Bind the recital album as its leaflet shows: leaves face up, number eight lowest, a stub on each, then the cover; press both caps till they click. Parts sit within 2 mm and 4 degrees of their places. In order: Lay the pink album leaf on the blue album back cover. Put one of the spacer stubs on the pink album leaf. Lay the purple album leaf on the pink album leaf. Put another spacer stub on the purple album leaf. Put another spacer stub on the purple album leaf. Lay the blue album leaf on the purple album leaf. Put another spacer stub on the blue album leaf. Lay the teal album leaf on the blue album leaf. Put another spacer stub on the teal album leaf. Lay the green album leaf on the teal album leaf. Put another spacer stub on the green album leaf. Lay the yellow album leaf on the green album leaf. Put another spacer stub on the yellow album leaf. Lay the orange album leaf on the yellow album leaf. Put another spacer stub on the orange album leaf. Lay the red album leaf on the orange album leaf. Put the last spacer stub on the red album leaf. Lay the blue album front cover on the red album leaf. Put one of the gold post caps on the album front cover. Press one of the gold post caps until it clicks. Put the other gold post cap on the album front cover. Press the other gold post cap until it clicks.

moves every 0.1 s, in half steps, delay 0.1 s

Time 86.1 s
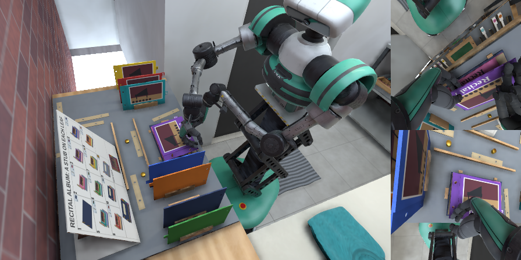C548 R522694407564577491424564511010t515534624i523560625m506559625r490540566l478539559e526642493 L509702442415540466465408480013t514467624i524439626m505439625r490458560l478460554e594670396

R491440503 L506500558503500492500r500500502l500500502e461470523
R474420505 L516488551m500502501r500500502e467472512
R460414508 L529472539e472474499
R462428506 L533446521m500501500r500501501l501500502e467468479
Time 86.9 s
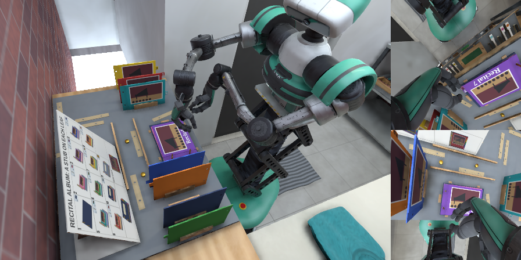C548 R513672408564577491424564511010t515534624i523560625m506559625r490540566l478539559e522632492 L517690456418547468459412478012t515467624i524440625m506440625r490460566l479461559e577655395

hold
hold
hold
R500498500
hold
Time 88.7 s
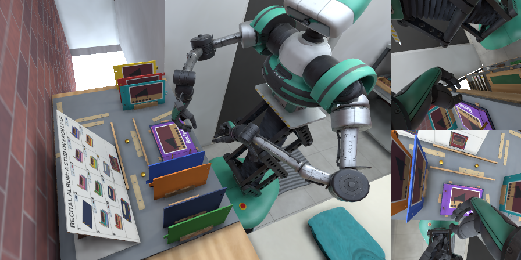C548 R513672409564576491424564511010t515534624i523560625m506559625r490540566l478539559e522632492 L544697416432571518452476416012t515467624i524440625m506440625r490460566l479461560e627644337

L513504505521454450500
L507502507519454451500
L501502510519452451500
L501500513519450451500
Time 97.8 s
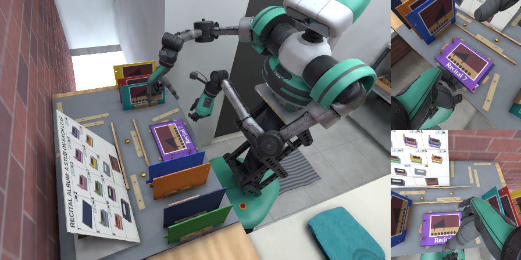C548 R481658432533585458408538505072t515488623i515606623m506544574r490540566l478539559e524629526 L516689448465581547507453588012t515467624i524440625m506440625r490460566l479461560e588665390

R412482567492530541500e524492554
R414488569496536540500
R416490569502542534500
R421496573505550526500
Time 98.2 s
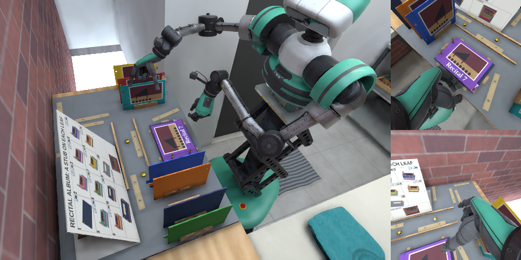C548 R460654447496586449404510525072t515488623i515606623m506544574r490540566l478539559e529627537 L516689448465581546507453588012t515467624i524440625m506440625r490460566l479461560e588665390

R428500575508556514500
R437502576511560503500
R449504571513560490500
R462504564510554482500e474490453
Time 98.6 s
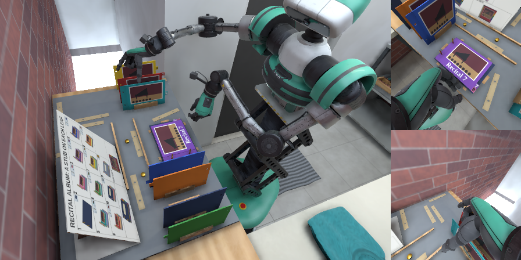C548 R443653464468587462420497560072t515488623i515606623m506544574r490540566l478539559e528628535 L516689448465581546507453588012t515467624i524440625m506440625r490460566l479461560e588665390

R476504548507542482500
R487500532506528486500
R495500515503516492500
hold
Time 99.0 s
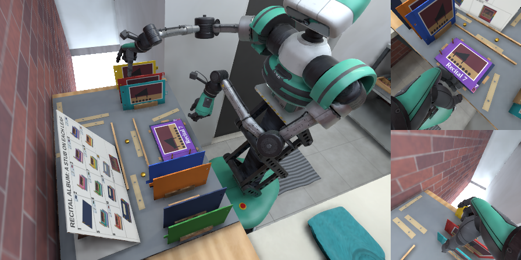C548 R437655476469592477443502582072t515488623i515606623m506544574r490540566l478539559e524626527 L516689448465581546507453588012t515467624i524440625m506440625r490460566l479461560e588665390

hold
hold
B501500503
B506499515
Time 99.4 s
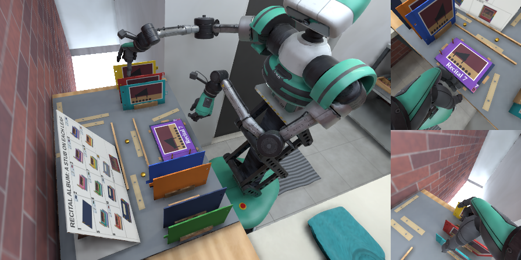C548 R437655476470593478445502584072t515488623i515606623m506544574r490540566l478539559e523626526 L516689448465581546507453588012t515467624i524440625m506440625r490460566l479461560e588665390

B514499532
B520499547
B524498557
B526498562
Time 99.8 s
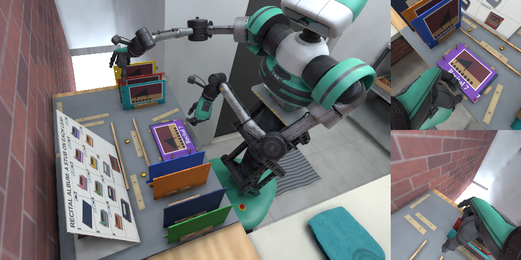C548 R431654459472593475438502578072t515488623i515606623m506544574r490540566l478539559e512626516 L512688437460581543499453588012t515467624i524440625m506440625r490460566l479461560e589665386

B525499562
L504496502 B522499555
B517499542
B511499526
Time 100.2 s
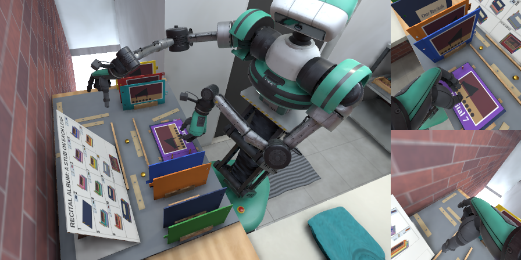C548 R422655420477593471425502566072t515488623i515606623m506544574r490540566l478539559e493626492 L506689414454581536483452586012t515467624i524440625m506440625r490460566l479461560e592665378

hold
hold
hold
hold
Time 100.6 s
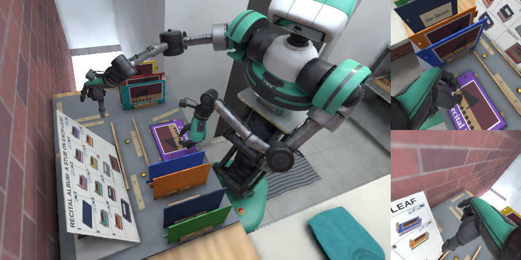C548 R421655411478593470422502562072t515488623i515606623m506544574r490540566l478539559e489626485 L506689408452581533479453585012t515467624i524440625m506440625r490460566l479461560e593665376

hold
hold
hold
hold
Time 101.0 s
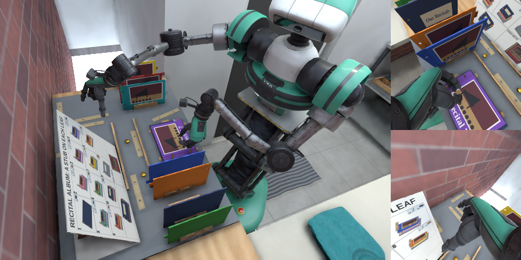C548 R422655411478593470422502562072t515488623i515606623m506544574r490540566l478539559e489626485 L506689408452581533479453585012t515467624i524440625m506440625r490460566l479461560e593665376

hold
hold
hold
hold
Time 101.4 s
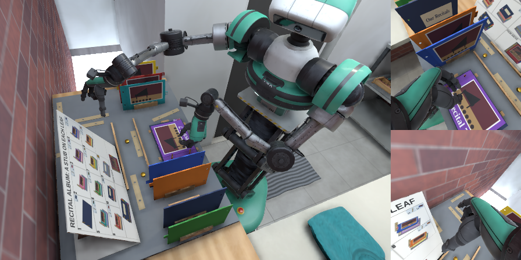C548 R422655411478593470422502562072t515488623i515606623m506544574r490540566l478539559e489626485 L506689409452581533479453586012t515467624i524440625m506440625r490460566l479461560e593665376

hold
hold
hold
R497516520494502500500t500509501i500489502 L501498501500504503500
R493536542487506498500t500514501i500484501 L506500503501508507500
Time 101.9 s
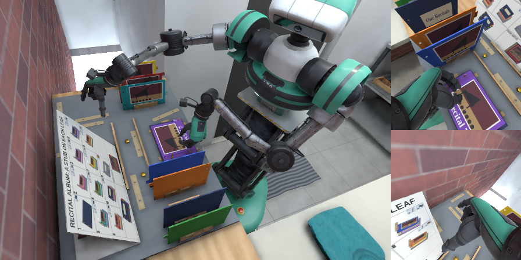C548 R422655411478593469422502562071t515489623i515605623m506544574r490540566l478539559e489626485 L506689409452581533480453586012t515467624i524440625m506440625r490460566l479461560e593665376

R482558562486510500500t499514499i500484495 L507500504501514510500
R472574572489514500500t499512493i500487488 L508500506503518514500
R464582570497522500500t500512486i501488484 L511500503502522517500
R462584567504528502500t501510485i501489489 L516496502504526516500
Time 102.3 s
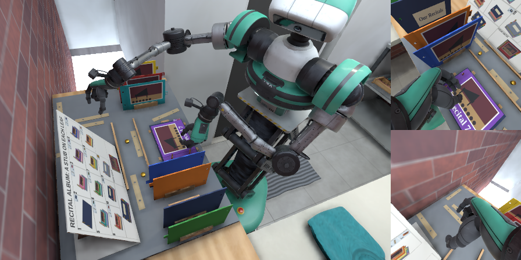C548 R416669425475590464428508569040t515508620i515582616m506544574r490540566l478539559e491630497 L507689410449576540494450586012t515467624i524440625m506440625r490460566l479461560e598667373

R469584569510532502500t501510489i501490495 L525482501503526503500
R479582576511534500500t501507495i501498499e506518492 L534470504499522490500e505490476
R490576582510536499500t500503499i500497500 L532468511495516486500e484478477
R498570579507532499500t500504500 L525470515493512484500e474472478
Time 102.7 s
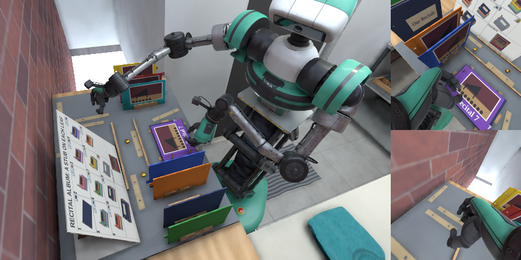C548 R410688441468592477447503585024t516519607i517573608m506544574r490540566l478539559e493634497 L513685411457576549509450586012t515467624i524440625m506440625r490460566l479461560e603667367

R504558560504522499500i500498500 L517478512493508487500e473474484
R506540536501514499500t500499500 L511484509495506491500e482482490
R504520516t501502499i501495498m500500499r500500499l501500499 L507490504e492492494
R503504503t501501500i500499500m500499500r500500501l501500500 L503494500
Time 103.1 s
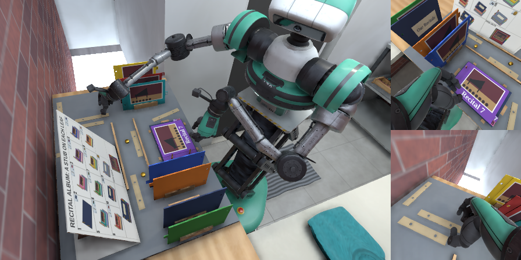C548 R410700453466593484461502592021t516521607i517571608m506544574r490540566l478539559e494638498 L517681413466581547510453588012t515467624i524440625m506440625r490460566l479461560e597662363

Rt500503499i500498499r500501500
Rt500501500i500502501m500500501r500500501l500500501
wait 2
Rt500499500
hold
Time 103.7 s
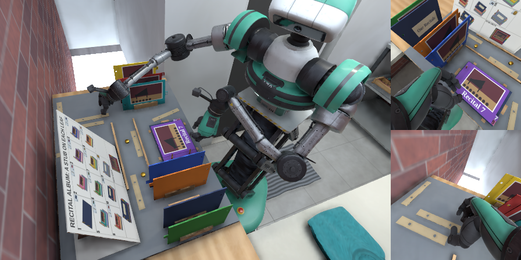C548 R410700453466593484460502592018t517523606i517570608m506543575r490540567l479539560e494638498 L517681413466581548510453588012t515467624i524440625m506440625r490460566l479461560e597661363

R501498499
hold
R501498499
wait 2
R499518499
R497538497
R499542499
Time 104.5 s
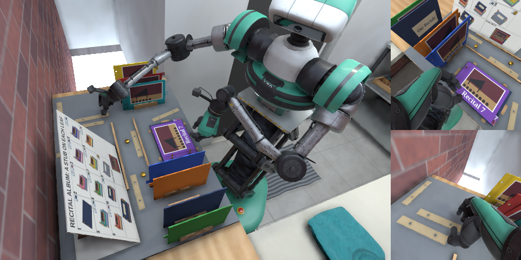C548 R410702452466593484460502592019t517523606i517570608m506543575r490540567l479539560e494639497 L517681413466581548510453588012t515467624i524440625m506440625r490460566l479461560e597661363

R500534500
R501528499
R501520501
R500510500
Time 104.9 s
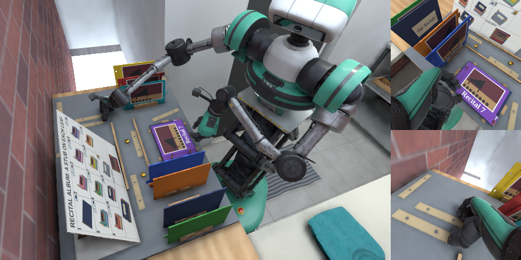C548 R410710452466593484460502592019t517523606i517570608m506543575r490540567l479539560e495642494 L517681413466581548510453588012t515467624i524440625m506440625r490460566l479461560e597661363

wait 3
Ri499501500
hold
hold
R501500501
R501502501
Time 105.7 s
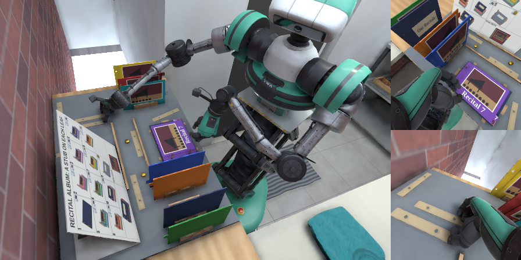C548 R410712452466593484460502592019t517523606i517571608m506543575r490540567l479539560e495642493 L517681413466581548510453588012t515467624i524440625m506440625r490460566l479461560e597661363

hold
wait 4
Rt500505500i500496500
hold
Ri500496500
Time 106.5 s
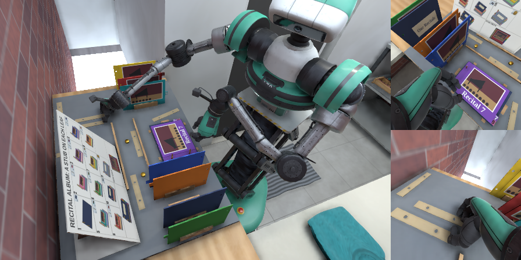C548 R410712452466593484460502592016t517525606i517569607m506543575r490540567l479539560e496643493 L517681413466581548510453588012t515467624i524440625m506440625r490460566l479461560e597661363

Ri500496500
Rt500502500i500496500
Rt500502500i500496500
Rt500503500i500496500
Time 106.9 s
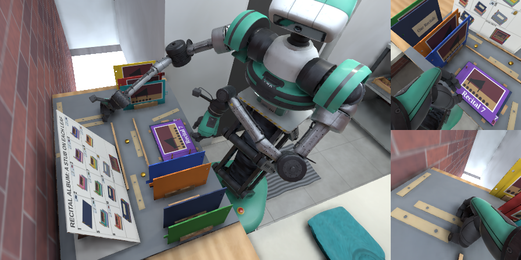C548 R410712452466593484460502592011t517528606i518565607m506543575r490540567l479539560e496643493 L517681413466581548510453588012t515467624i524440625m506440625r490460566l479461560e597661363

Rt500503500i500495500
Rt500503500
Rt500500499i500499500r500500499
Rt501503498i501496498m500500498r500500498l500500498
Rt501506497i501494497m500500497r500500497l501500497
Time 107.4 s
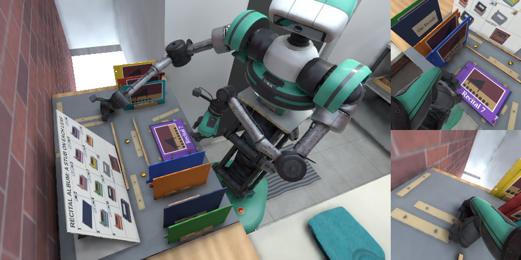C548 R410712452466593484461501592009t517530606i518563608m506543574r490540566l479539560e496643493 L517681413466581548510453588012t515467624i524440625m506440625r490460566l479461560e597661363

Rt500507497i501493497m500500497r500500497
Rt500508497i501492497m500500497r500500497l501501497
Rm500500497r500500497
Rm500500497r500500497l500500498
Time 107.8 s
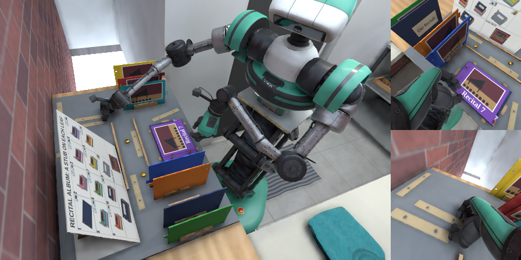C548 R410712452466593484461501592008t518530607i518563608m506543570r490540562l479540556e496643493 L517681413466581548510453588012t515467624i524440625m506440625r490460566l479461560e597661363

Rm500500497r500500497l500500498
R500492497 L500500500
R501476499m500500497r500501497l500501498 L503500500e506496492
R500454500499496496500t500507497m500500497l500501498 L506502500500498503500e507492485
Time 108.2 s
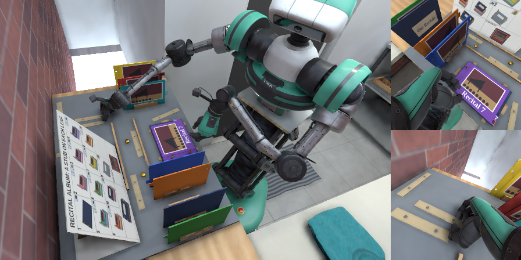C548 R410711452466593484460502592008t518530607i518563608m506544567r490540559l479540553e495642493 L517682413466581548510453588012t515467624i524440625m506440625r490460566l479461560e597661363

R501438499497486489500t500504498i501495498m500500497 L506504500500498506500e509494483
R504432499496472479500t500503498i501496498m500501498r499501499l500501499 L507506499500498506500e513500485
R509430495494460470500t500504498m500501500r499502500l500501500 L508506500501498507500e517504489
R512434489492450466500i501495497 L508506500501498507500
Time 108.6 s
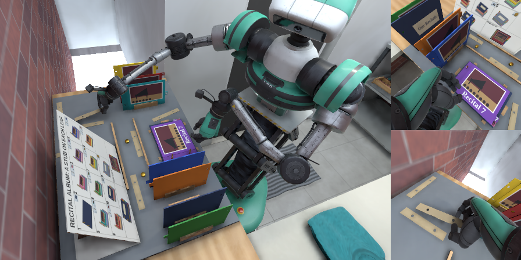C548 R411698451480595478448509585008t518530607i518563608m506544563r490541557l478541552e494637499 L519683413462580547510453588012t515467624i524440625m506440625r490460566l479461560e598660360

R515444483491446464500t500505497i501494497m500501500r500501499 L510510499501498507500
R517452478491444464500t500506497i501493497l500500499 L509512497503500509500
R522458476491444467500t500507497m500500499 L507512496503502509500
R525464471488444470500t500506497r500501499 L504510493503502509500
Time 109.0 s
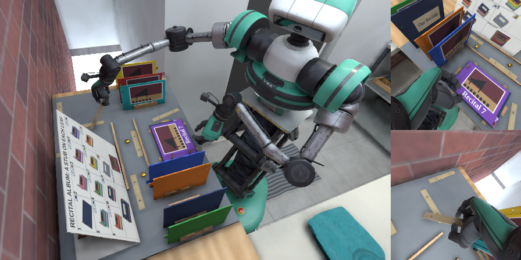C548 R416687447515594471424530557009t518530607i518563608m506545564r490542556l478542551e493631504 L520685413457576548513453587012t515467624i524440625m506440625r490460566l479461560e603661358

R529468467488442470500t500504498i501495498e492488480 L503510492504504507500
R532472464488440473500t500503498i501496498m500500501r500500501l501500501 L502506493506508503500
R536474460488440476500i501495498 L500500492506510500500
R542480457486440477500t499503498i500496498 L502492496503510497500
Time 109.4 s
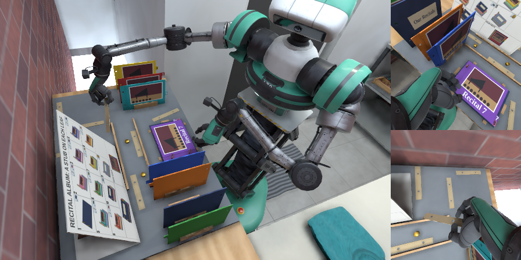C548 R424681440547585477416551517009t518530607i518563608m506545564r490543557l478542551e491628500 L521687412456573552518450585012t515467624i524440625m506440625r490460566l479461560e608662355

R546482453485440481500m500500501 L506482503503508494500
R552486450483440483500 L510476507500504492500
R556488449481440485500r500500501l500499501 L511474509499500493500
R559490446480440488500 L513476510497498494500
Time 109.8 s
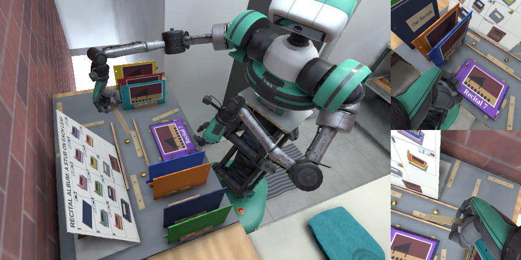C548 R436677430565576494426562474009t517530607i518563608m506545565r490543557l479542552e490629492 L522684412462574555520449583012t515467624i524440625m506440625r490460566l479461560e608661354

R563494445480440491500 L513476510497498494500
R569496442476440492500 L511478512497498494500
R573500444473442495500i501495497 L511480512497496494500
R576504444472442499500e507520490 L511482512496496496500
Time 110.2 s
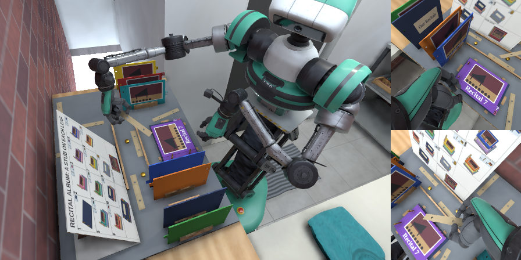C548 R450676418568572513451558435009t517530607i518563608m506545565r490543558l478541553e490632486 L525680414464577553516450585012t515467624i524440625m506440625r490460566l479461560e604660356

R579506444472442502500t500504498i501494497r500500499l500501499 L510482510496498496500
R583508445470444504500t500505497m500500499r500500498 L508484509497498497500
R586512448467446504500t500506497i501493497 L508486506497498497500
R585514452464448506500t500505497m500500498l500500499 L508488506497498497500e489494500
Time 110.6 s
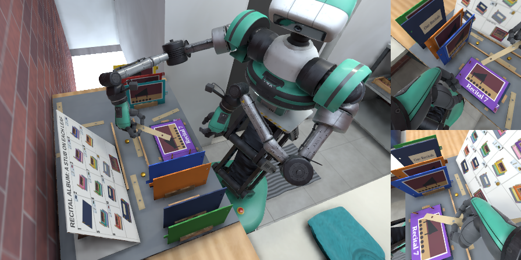C548 R468678407558578524485539409009t517530607i518563608m506545564r490543557l478542552e492636484 L527676416465579550513451586012t515467624i524440625m506440625r490460566l479461560e600660358

R586518454464448509500t500506497 L507488507497498497500e487488495
R587524458464450509500t500507497i501492497 L506490506e489488494
R586528465463452510500i502491496 L503490503500498497500e492486491
R573532475469460511500 L503494503e495488491
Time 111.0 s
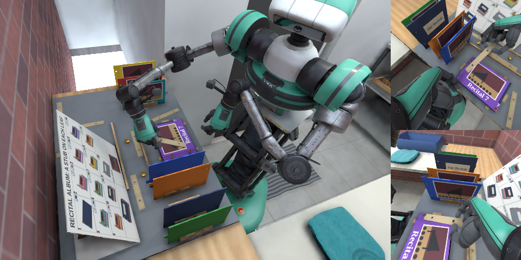C548 R486684397542588522521514403009t517530607i518563608m506545563r490543556l478541551e495644483 L528675417466581548511452587012t515467624i524440625m506440625r490460566l479461560e597657358

R548530484477472508500t501508496 L503494503e495488491
R531528495487484504500 L503496503e497492491
R523522503
hold
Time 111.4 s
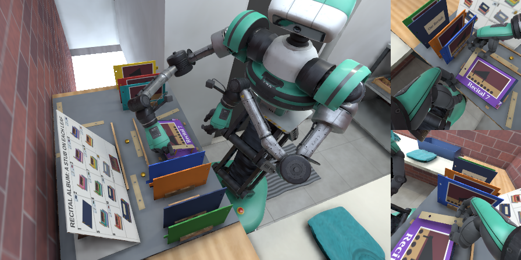C548 R495690394534593516538501408008t517530607i519562608m506545563r490543556l478541551e498649484 L528674417466581548510452587012t515467624i524440625m506440625r490460566l479461560e595654356

Rt501506497i500495498
hold
hold
Rt500505497
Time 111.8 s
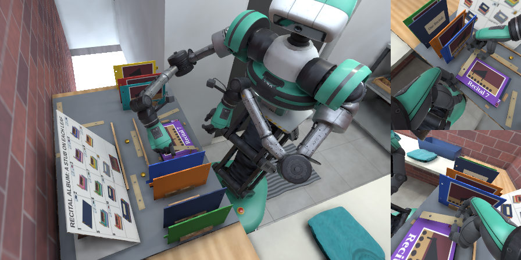C548 R495690394534593515538502408008t517530607i518562608m506545563r490543556l478541551e499649484 L529674418466581548510452587012t515467624i524440625m506440625r490460566l479461560e595654356

hold
hold
R500504500506500489500
R499514501510502476500
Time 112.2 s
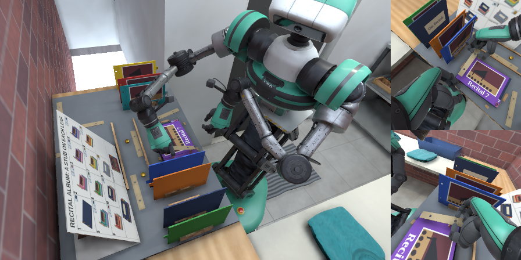C548 R495690394535592516538502407008t517530607i518562608m506545563r490543556l478541551e499649484 L529674418466581548510452587012t515467624i524440625m506440625r490460566l479461560e595654356

R497522503515504466500
R497528503518506461500
R500522503516504465500
R500514503510502476500t500506497i502493496
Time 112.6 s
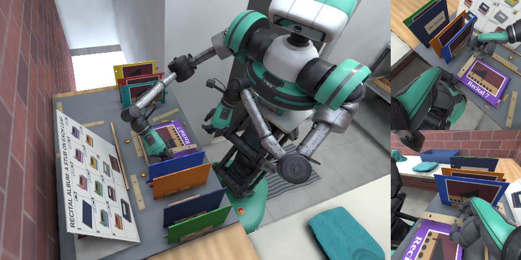C548 R495695395558578524535503407008t517530607i518562608m506545563r490543556l478541551e500651476 L529674418466581548510452587012t515467624i524440625m506440625r490460566l479461560e595654356

R501506501506500489500t500507496i502492496
Rt499505497i501494497
hold
hold
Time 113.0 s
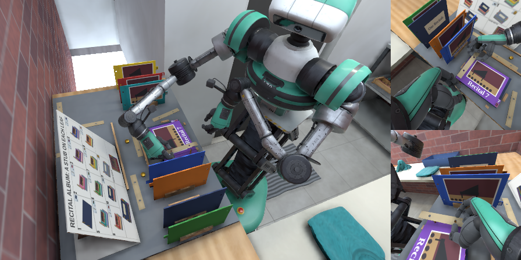C548 R496697395564572527536504407008t517530607i518562608m506545563r490543556l478541551e501651471 L529674418466581548510452587012t515467624i524440625m506440625r490460566l479461560e595654356

hold
R506504503504504507500
R510510504508506514500
R508508503
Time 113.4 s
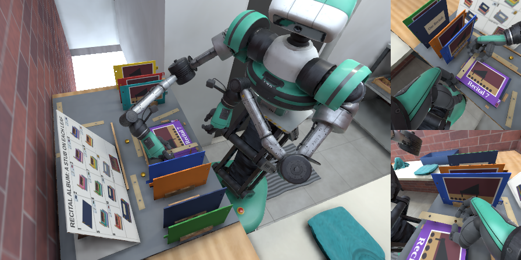C548 R496698395562574528534507406008t516530607i518562608m506545563r490543556l478541551e501651472 L529674418467581548510452587012t515467624i524440625m506440625r490460566l479461560e595654356

hold
hold
hold
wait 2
R501504501501500501500
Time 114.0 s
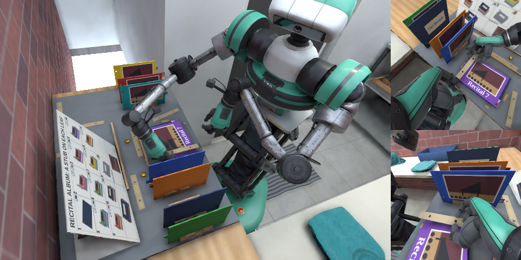C548 R497699396560575528533509406008t516530607i518562608m506545563r490543556l478541551e501651474 L529674418466581548510452587012t515467624i524440625m506440625r490460566l479461560e595654356

R501512499
R501514499503500500500
R500510500
R501506501
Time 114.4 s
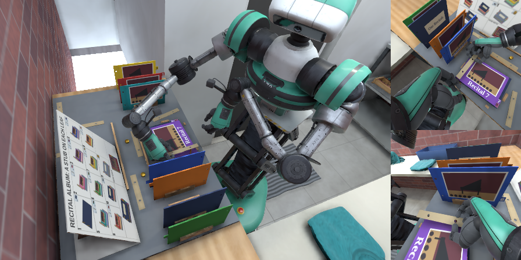C548 R497701395560575529533511406008t516530607i518561607m506545563r490543556l478541551e501652473 L529674418466581548510452587012t515467624i524440625m506440625r490460566l479461560e595654356

Rt500506497
Rt501507496
Rt501508495i501494499
hold
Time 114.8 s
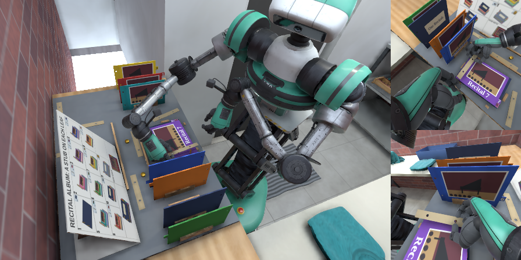C548 R497701395560575529533511406007t516531607i519560606m506545563r490543556l478541551e501652473 L529674418466581548510452587012t515467624i524440625m506440625r490460566l479461560e595654356

hold
R501492504
R501484504
R501486501
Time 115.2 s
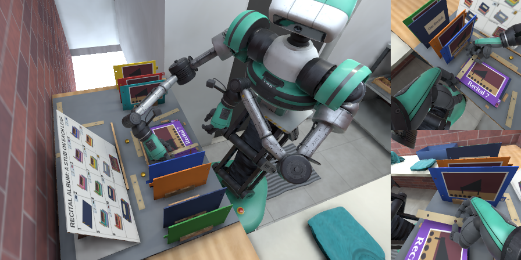C548 R497700396560575529533511406006t516532607i519560606m506545563r490543556l478541551e501652473 L529674418466581548510452587012t515467624i524440625m506440625r490460566l479461560e595654356

Rt502504499i500496499
Rt502503501i500497500
Rt500499503i499499503m500499512r500498510l501498509
Rt500500503i500499503
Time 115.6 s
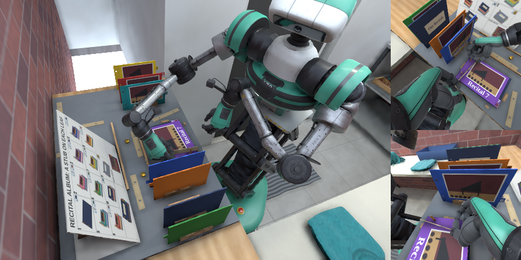C548 R497699396560575529533511406000t518539604i519553605m506545563r490542557l478541551e501652474 L529674418466581548510452587012t515467624i524440625m506440625r490460566l479461560e595654356

Rt499502502i500498502
R500496500t500496501i499507500
R500488500t500489501i498513500
R501482501t500485501i498516500
